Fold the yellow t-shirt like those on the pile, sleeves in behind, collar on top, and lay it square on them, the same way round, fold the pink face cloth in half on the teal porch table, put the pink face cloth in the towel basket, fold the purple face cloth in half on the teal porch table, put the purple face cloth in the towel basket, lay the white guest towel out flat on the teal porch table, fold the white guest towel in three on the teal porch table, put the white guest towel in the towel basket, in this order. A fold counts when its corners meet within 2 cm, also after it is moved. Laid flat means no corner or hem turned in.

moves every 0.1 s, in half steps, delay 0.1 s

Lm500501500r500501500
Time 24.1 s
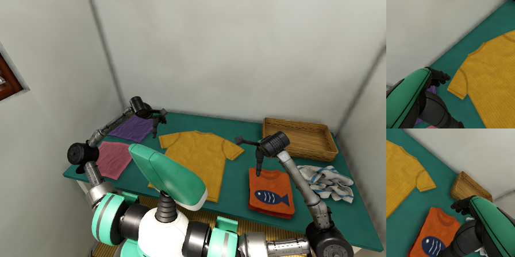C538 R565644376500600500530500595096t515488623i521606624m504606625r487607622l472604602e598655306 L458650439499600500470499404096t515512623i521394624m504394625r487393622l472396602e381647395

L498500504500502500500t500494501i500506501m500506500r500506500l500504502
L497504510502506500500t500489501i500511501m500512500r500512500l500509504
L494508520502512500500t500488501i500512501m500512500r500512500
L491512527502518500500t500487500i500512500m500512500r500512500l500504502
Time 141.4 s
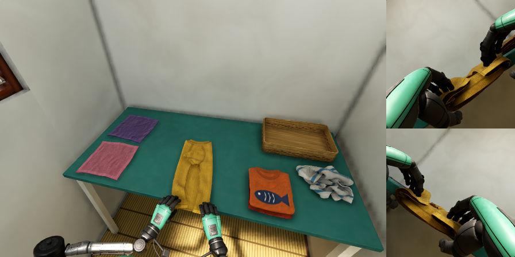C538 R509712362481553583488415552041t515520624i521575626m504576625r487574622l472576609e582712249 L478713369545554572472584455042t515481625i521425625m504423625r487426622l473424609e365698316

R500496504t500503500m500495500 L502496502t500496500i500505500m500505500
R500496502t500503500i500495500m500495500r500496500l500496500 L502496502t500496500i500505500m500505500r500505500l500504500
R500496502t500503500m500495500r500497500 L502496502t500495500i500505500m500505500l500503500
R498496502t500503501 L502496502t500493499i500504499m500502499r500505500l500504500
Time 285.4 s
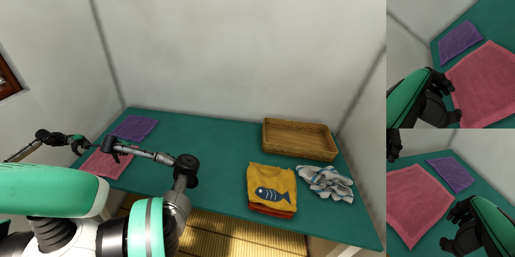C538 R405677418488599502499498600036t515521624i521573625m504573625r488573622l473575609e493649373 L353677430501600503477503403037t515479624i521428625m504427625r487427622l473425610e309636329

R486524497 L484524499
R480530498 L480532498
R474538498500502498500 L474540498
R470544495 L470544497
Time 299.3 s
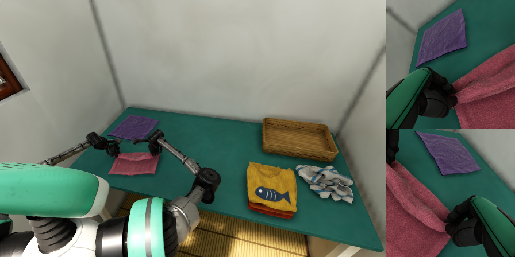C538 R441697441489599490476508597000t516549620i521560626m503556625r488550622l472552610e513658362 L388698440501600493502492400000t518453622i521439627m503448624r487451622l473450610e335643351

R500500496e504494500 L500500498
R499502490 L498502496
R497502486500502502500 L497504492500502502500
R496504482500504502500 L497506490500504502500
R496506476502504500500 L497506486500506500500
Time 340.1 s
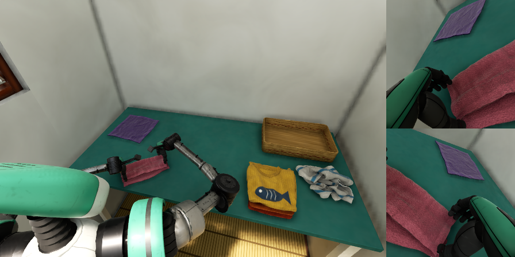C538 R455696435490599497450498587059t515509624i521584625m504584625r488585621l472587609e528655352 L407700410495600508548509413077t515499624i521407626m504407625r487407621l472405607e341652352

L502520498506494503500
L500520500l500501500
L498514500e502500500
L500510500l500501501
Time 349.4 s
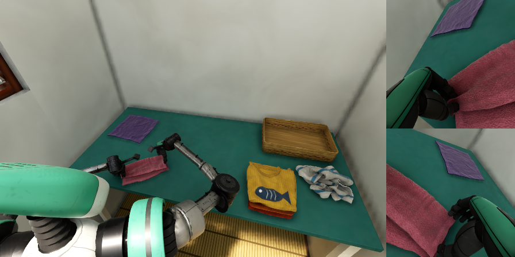C538 R455696435490599497450498587059t515509624i521584625m504584625r488585621l472587609e528655352 L405703413498600502548503412003t515465626i521446626m504448626r487452622l473451609e340652351

L507482489t500492498i500507498m500504499
L514486483t502474491i499513495m501508496
L514494481t504459480i498521490m501512493
L514504481t506451472i497526487m501515491
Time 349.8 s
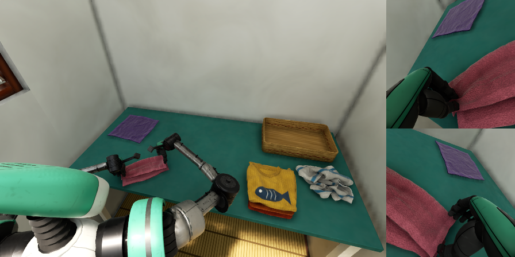C538 R455696435490599497450498587059t515509624i521584625m504584625r488585621l472587609e528655352 L407700409498600502548503412000t516463626i521447626m502450626r488453622l473451609e341652351

L514510483m502514492
L509508489
hold
hold
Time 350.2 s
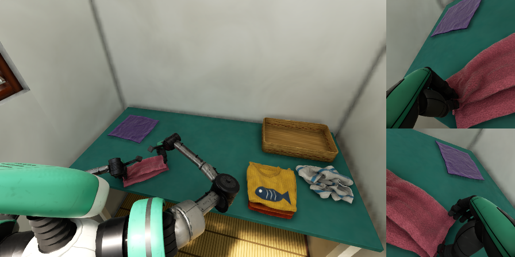C538 R455696435490599497450498587059t515509624i521584625m504584625r488585621l472587609e528655352 L409702407498600502548503412000t516462626i522447626m504450626r488453622l473451609e342653352

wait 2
L496500502487500493500e494494499
L492498503475498486500t505454473
L494496501473498484500t503464482i498519491m501508495r500496500l499497501
L498498496475500486500t501480493i499510496m501503498l500496501
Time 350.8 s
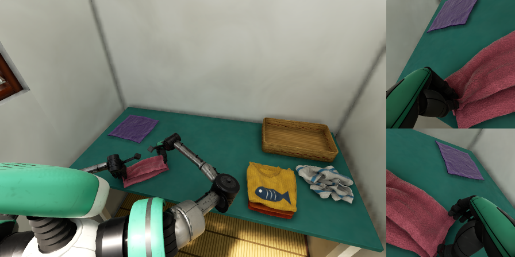C538 R455696435490599497450498587059t515509624i521584625m504584625r488585621l472587609e528655352 L408702407507599489548487413000t516462626i521447626m504450626r488453622l473450609e341653351

L503498490485500493500t499500498i500494500m500493499r500489501l499491500
L507496487t499497499i500501499m501497500r500496500l500496500
L509496485t499502498i499496498m500493499r500493500l499493500
L507496487t499501499i500499498m500496500r500498499l500497500
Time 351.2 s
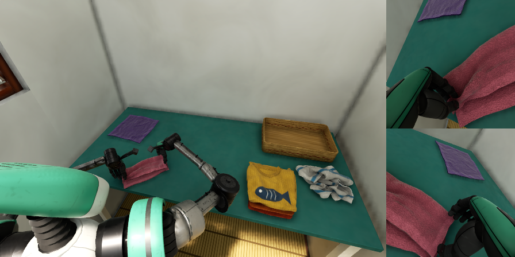C538 R455696435490599497450498587059t515509624i521584625m504584625r488585621l472587609e528655352 L409701405510598482548479415003t515462625i521444626m504445625r488445622l472444609e341653351

L507496487t499506499i500493498m500490500r500493500l501493500
L505494488t499504499i500496499m500496500r500497500l501497500
L500488498t500508500i500492500m500494500r500492500l500492500
L495480510t500511500i500490501m500491500r500490500l500489500
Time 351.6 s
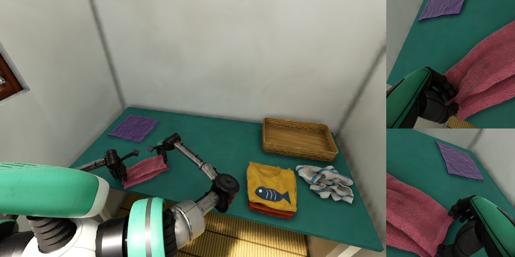C538 R455696435490599497450498587059t515509624i521584625m504584625r488585621l472587609e528655352 L410700402510598482548480415014t514467624i521438624m504437625r487439622l473438609e341653351

L490480525510500505500t501515501i500486501m500486500r500488500l499486500
L485486537521502512500t500517501i500484501m500484500r500487500l500485500
L487492533527504514500t500514500i500487500m500487500r500487500l500486500e498482504
L494496522527506514500i500492500m500492500r500489500
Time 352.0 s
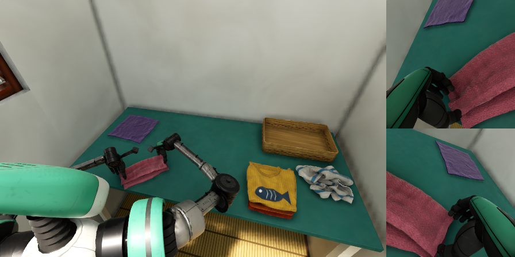C538 R455696435490599497450498587059t515509624i521584625m504584625r488585621l472587609e528655352 L408697409504600492548491413048t515485625i521421625m504421625r487424622l472420610e341650352

L497498512519506510500r500493500
L497500508
hold
L498500502
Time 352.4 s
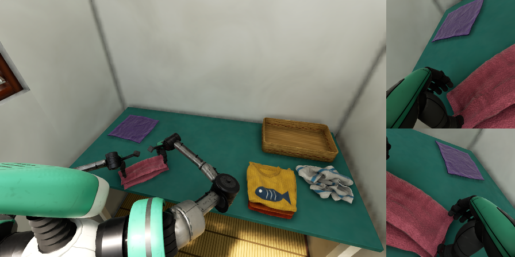C538 R455696435490599497450498587059t515509624i521584625m504584625r488585621l472587609e528655352 L407697412498600503545503411059t515490624i521416625m504416625r487415622l472413610e340650352

hold
hold
R498500502t500505500i500497500m500498500r500497500l500498500 L498500500498498498500t500496500i500503500m500503500r500503500l500502500
R495500506498500498500t500510500i500491500m500492500r500492500l500492500 L496502502496498498500t500490500i500509500m500508500r500508500l500507500
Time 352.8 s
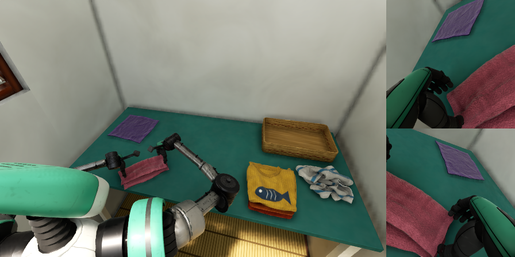C538 R455696435490599497450498587058t515510624i521583625m504583625r488584621l472586609e528655352 L406697412499600502546502411058t515490624i521416625m504417625r487416622l472414610e340650352

R493502509494500497500t500513500i500488500m500488500r500488500l500489500 L492502503494498497500t500487500i500512500m500512500r500512500l500511500
R489502511492502495500t500511500i500488500m500488500r500488500l500489500 L490502503494496497500t500488500i500512500m500512500r500512500l500510499
R487504513492502495500t500510500i500489500m500489500r500488500l500489500 L488504505492494495500t500490500i500512500m500512500r500513500l500510499
R487506515491502493500t500509500i500489500m500489500r500488500l500489500 L488506505489494493500t500491500i500512500m500512500r500513500l500511500
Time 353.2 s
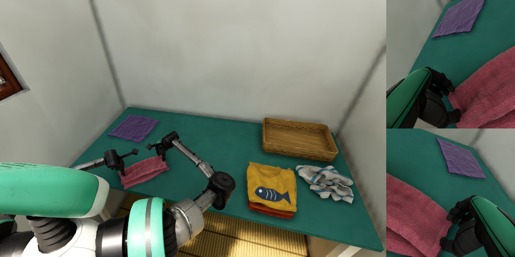C538 R453697437494599491451504587027t515526624i521567625m504568625r488568621l472570610e524655356 L404698413502600496549496413026t515474624i521433625m504433625r487433622l472429609e340650351

R486508517487502491500t500509500i500490500m500490500r500493500l500490500 L486508505485494491500t500491500i500505500m500505500r500506500l500511500
R487510515487500491500t500503500i500496500m500495500r500495500 L488510505485492491500t500495500i500506500m500505500r500505500l500505500
R491514509491500493500t500503500i500497500m500497500r500497500 L491514505488494495500m500503500l501504500
R498518504m499500500 L498518502494496497500t500501500i500501500m500501500
